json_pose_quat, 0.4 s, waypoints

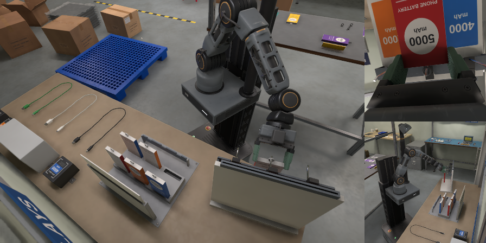R 247 542 227, 66 50 -56, -61 79 -1, 77. Base. Camera 596 670 786, -29 -57 -77, -84 53 -7
{"arm": {"position": [0.247, 0.542, 0.227], "rotation": [0.444, -0.288, 0.835, 0.148], "gripper": 0.077}, "base": [0.000, 0.000, 0.000]}

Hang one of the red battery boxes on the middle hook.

{"arm": {"position": [0.268, 0.558, 0.223], "gripper": 0.076}}
